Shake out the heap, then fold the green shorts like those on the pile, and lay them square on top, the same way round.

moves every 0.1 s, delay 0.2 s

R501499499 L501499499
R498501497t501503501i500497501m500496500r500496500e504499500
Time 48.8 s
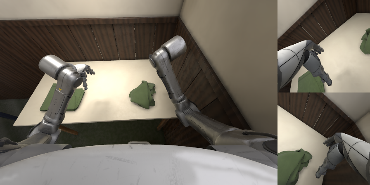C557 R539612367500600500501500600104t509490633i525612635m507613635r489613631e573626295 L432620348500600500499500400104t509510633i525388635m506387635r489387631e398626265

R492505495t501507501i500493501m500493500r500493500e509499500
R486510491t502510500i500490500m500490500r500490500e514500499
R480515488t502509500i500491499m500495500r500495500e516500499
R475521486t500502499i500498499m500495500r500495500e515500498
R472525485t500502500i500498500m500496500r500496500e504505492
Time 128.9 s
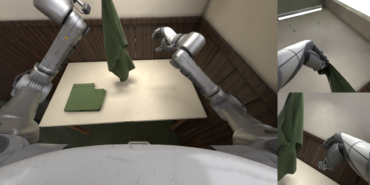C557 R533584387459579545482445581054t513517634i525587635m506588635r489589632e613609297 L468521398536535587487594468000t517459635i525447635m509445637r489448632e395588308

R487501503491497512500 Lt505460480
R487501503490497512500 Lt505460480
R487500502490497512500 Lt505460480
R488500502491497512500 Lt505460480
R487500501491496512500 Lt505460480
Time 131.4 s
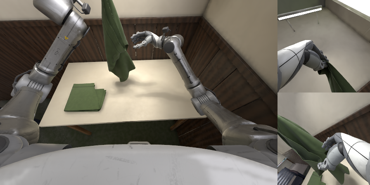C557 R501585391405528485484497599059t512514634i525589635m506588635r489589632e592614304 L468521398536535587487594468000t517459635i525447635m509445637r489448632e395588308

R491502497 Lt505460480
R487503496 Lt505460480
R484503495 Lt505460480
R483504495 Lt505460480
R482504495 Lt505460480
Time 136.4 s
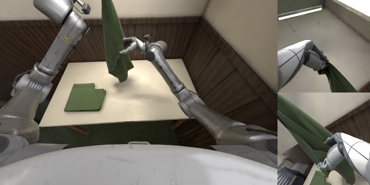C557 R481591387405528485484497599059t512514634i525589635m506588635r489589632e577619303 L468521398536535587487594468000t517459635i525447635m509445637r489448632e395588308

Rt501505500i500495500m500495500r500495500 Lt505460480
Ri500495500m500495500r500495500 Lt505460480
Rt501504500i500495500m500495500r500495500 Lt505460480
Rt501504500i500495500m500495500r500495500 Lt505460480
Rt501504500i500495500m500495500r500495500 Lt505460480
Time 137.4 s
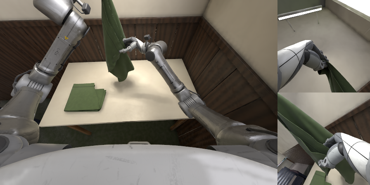C557 R481591387405528485484497599034t514524634i525575635m506575635r489575632e577619303 L468521398536535587487594468000t517459635i525447635m509445637r489448632e395588308

Rt501505500i500495500m500495500r500494500 Lt505460480
Rt501505500i500495500m500495500r500494500 Lt505460480
Rt501505500i500495500m500495500r500494500 Lt505460480
Rt501505500i500495500m500495500r500494500 Lt505460480
Rt501505500i500495500m500495500r500494500 Lt505460480
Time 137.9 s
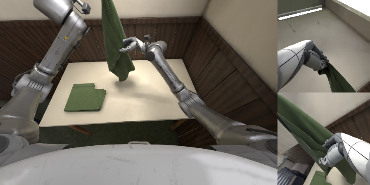C557 R481591387405528485484497599019t515531634i525567635m506567635r489565632e577619303 L468521398536535587487594468000t517459635i525447635m509445637r489448632e395588308

Rt501505500i500495500m500495500r500494500 Lt505460480
Rt501505500i500494500m500495500r500494500 Lt505460480
Rt501505500i500494500m500495500r500494499 Lt505460480
Rt501505500i500494500m500495500r500495499 Lt505460480
Rt501505500i500494499m500495500 Lt505460480
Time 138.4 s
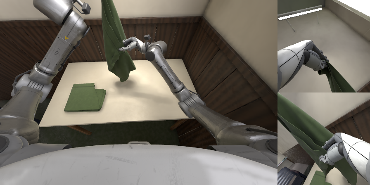C557 R481591387405528485484497599004t517539634i525559636m506559636r489556632e577619303 L468521398536535587487594468000t517459635i525447635m509445637r489448632e395588308

Rt501506500i500494499m500494500 Lt505460480
Rm500495499 Lt505460480
Rt502515495i497491497m500495497 Lt505460480
Rt504531487i495484493m499490494 Lt505460480
Rt506543479i493477489m499486492 Lt505460480
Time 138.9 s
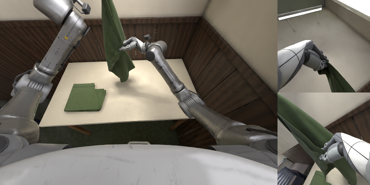C557 R481591387405528485484497599000t516539636i526554636m506554637r489552631e577619303 L468521398536535587487594468000t517459635i525447635m509445637r489448632e395588308

Rt506543478i494477488m499486492 Lt505460480
Rt506543478 Lt505460480
Rt506542478 Lt505460480
Rt506541478 Lt505460480
Rt506541478i493477488m500487493 Lt505460480
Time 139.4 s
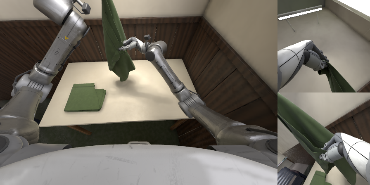C557 R481591387405528485484497599000t517542635i526554636m505553636r489552631e577619303 L468521398536535587487594468000t517459635i525447635m509445637r489448632e395588308

Rt506541478 Lt505460480
Rt506541479 Lt505460480
Rt506541479 Lt505460480
Rt506541479 Lt505460480 B500507500
Rt506541479 Lt505460480 B500520500
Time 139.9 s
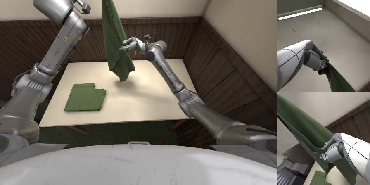C557 R481591387405528485484497599000t517542635i526554636m506553636r489552631e577619303 L468521398536535587487594468000t517459635i525447635m509445637r489448632e395588308

R498499498t506541479 Lt505460480 B500534501
R493499498t506541479 Lt505460480 B500543501
Rt506541479 Lt505460480 B500544501
Rt506541479 Lt505460480 B500537501
Rt506541479 Lt505460480 B500522501
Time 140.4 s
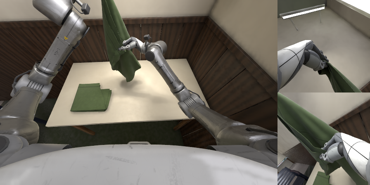C557 R480591387405528485484497599000t517542635i526554636m506553636r489552631e579619303 L467521398536535587487594468000t517459635i525447635m509445637r489448632e397588308

Rt506541479 Lt505460480
Rt506541479 Lt505460480
Rt506541479 Lt505460480
Rt506541479 Lt505460480
Rt506541479 Lt505460480
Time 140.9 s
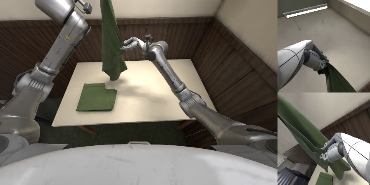C557 R482591387405528485484497599000t517542635i526554636m506553636r489552631e578619302 L469521398536535587486594468000t517459635i525447635m509445637r489448632e396588309

Rt506541479 Lt505460480
Rt506541479 Lt505460480
Rt506541479 Lt505460480
Rt506541479 Lt505460480
Rt506541479 Lt505460480
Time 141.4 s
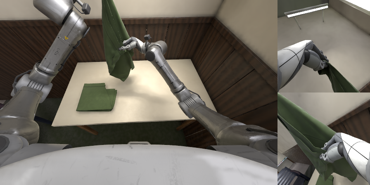C557 R481591387405529485484497599000t517542635i526554636m506553636r489552631e578619303 L468521398536535587487594468000t517459635i525447635m509445637r489448632e396588308

Rt506541479 Lt505460480
R501498498t506541479 Lt505460480
R508497498502501498500t506541479 L501499497t505460480
R516495498504503496500t506541479 L504499496499499500500t505460480
R523493497506504494500t506541479 L506499496499498500500t505460480
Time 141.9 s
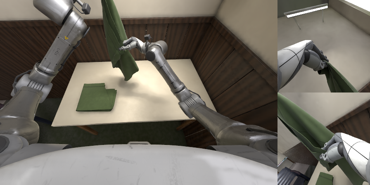C557 R481591387405529486484497599000t517542635i526554636m506553636r489552631e577619303 L468521398536535587487594468000t517459635i525447635m509445637r489448632e395588308

R529491497507505493500t506541479 L506499496499498501500t505460480
R534489497509506492500t506541479 L507501495498498501500t505460480
R536487497510506490500t506541479 L508502494498498501500t505460480
R536486497510506490500t506541479 L509502494498498501500t505460480
R536486498510506490500t506541479 L508502495498497500500t505460480
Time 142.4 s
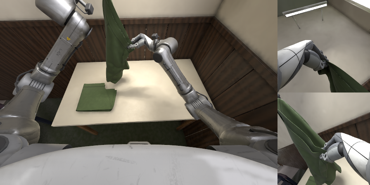C557 R496587386409542499493485599000t517542635i526554636m506553636r489552631e585619301 L470522396533537587487593465000t517459635i525447635m509445637r489448632e396588309

R535485498510507490500t506541479 L509503495498497500500t505460480
R535485497509507490500t506541479 L510504495498498501500t505460480
R535484497510506490500t506541479 L509504495498498501500t505460480
R534484498510506490500t506541479 L509505496498497501500t505460480
R533483498510506490500t506541479 L511506496498497501500t505460480
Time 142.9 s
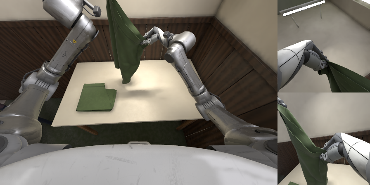C557 R514581387419556518500470595000t517542635i526554636m506553636r489552631e597616299 L474525395529541587488591461000t517459635i525447635m509445637r489448632e400589311

R534482499510506490500t506541479 L512507495498498500500t505460480
R534482499509507491500t506541479 L512508495498498500500t505460480
R533481498509507491500t506541479 L512509495498497501500t505460480
R532480499510506490500t506541479 L513509495t505460480
R532479499510506490500t506541479 L513508496499498500500t505460480
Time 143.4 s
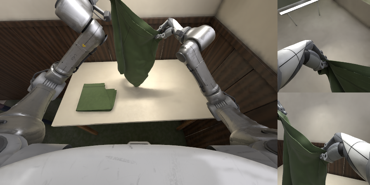C557 R535571387436565540504451587000t517542635i526554636m507553636r489552631e609612297 L480530393524545586489590457000t517459635i525447635m509445637r489448632e405591314

R530480499510507490500t506541479 L513509497498497500500t505460480
R529479500510507490500t506541479 L514508497498497501500t505460480
R527478500510507490500t506541479 L515506497498498501500t505460480e513500506
R525478499510507490500t506541479 L515505498498498501500t505460480e514498507
R524478499510507489500t506541479 L515505499498497501500t505460480e516500507
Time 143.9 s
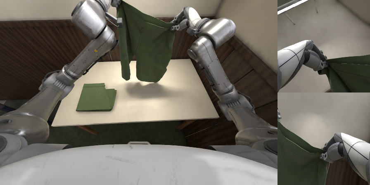C557 R551562389453567558504436577000t517542635i526554636m507554636r489552631e619606295 L486535392520547586490588454000t517459635i525447635m509445637r489448632e413594316

R523477500510507489500t506541478 L516505498498497500500t505460480e518500507
R523475500511507490500t506541478 L517504498498498500500t505460480
R521476499511507490500t506541478 L516504498498498500500t505460480
R517478499509506491500t506541479 L514504498498498501500t505460480
R513481500508505493500t506541478 L512502498498498501500t505460480
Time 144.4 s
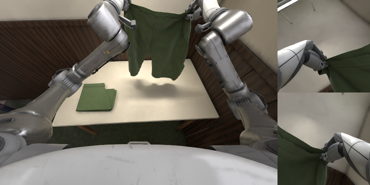C557 R565550390474561575499422563000t517542635i526554636m507554636r489552631e625600294 L495538392516550585491586450000t517459635i525447635m509445637r489448632e422594320

R509486500506504495500t506541478 L509501498t505460480
R505491499504503496500t506541478 L505500498499499500500t505460480
Rt506541478 L501499499t505460480
R499497498t506541478 Lt505460480
Rt505541478 Lt505460480
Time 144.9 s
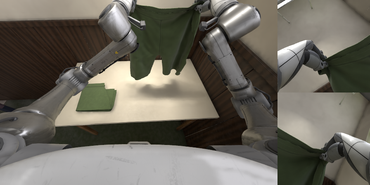C557 R573541391489553584494415552000t517542635i526554636m507554636r489552631e627597294 L501540392512553584492585447000t517459635i525447635m509445637r489448632e429593322

Rt505541478 Lt505460480
Rt505541478 Lt505460480
Rt505541478 Lt505460480
R497499498t505541478 Lt505460480
R495499498t505541478 Lt505460480
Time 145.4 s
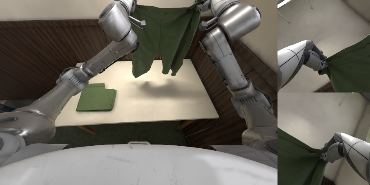C557 R573541391489553584494415552000t517542635i526554636m507554636r489552631e627597294 L502540392512553584492585447000t517459635i525447635m509445637r489448632e429593322

R496498499t505541478 L498499498t505460480
Rt505541478 Lt505460480
Rt505541478 Lt505460480
Rt505541478 Lt505460480
Rt505541478 Lt505460480
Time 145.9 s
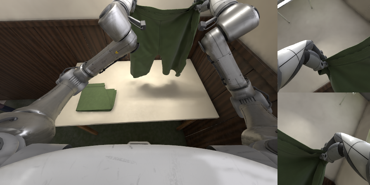C557 R572541391489553584494415552000t517542635i526554636m507554636r489552631e627597294 L501540392512553584492585447000t517459635i525447635m509445637r489448632e429593322

Rt505541478 Lt505460480
Rt505541478 Lt505460480
Rt505541478 Lt505460480
Rt505541478 Lt505460480
Rt505541478 Lt505460480
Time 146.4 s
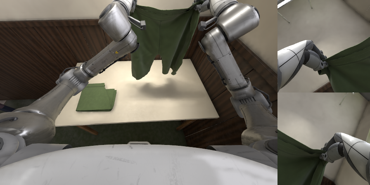C557 R572541391489553584494415552000t517542635i526554636m507554636r489552631e627597294 L501540392512553584492585447000t517459635i525447635m509445637r489448632e429593322

Rt505541478 Lt505460480
Rt505541478 Lt505460480
Rt505541478 Lt505460480
Rt505541478 Lt505460480
Rt505541478 Lt505460480
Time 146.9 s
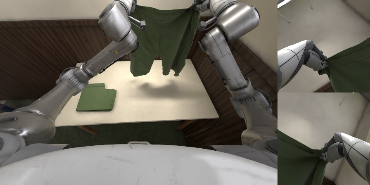C557 R572541391489553584494415552000t517542635i526554636m507554636r489552631e627597294 L501540392512553584492585447000t517459635i525447635m509445637r489448632e429593322

Rt505541478 Lt505460480
Rt505541478 Lt505460480
Rt505541478 Lt505460480
Rt505541478 Lt505460480
Rt505541478 Lt505460480
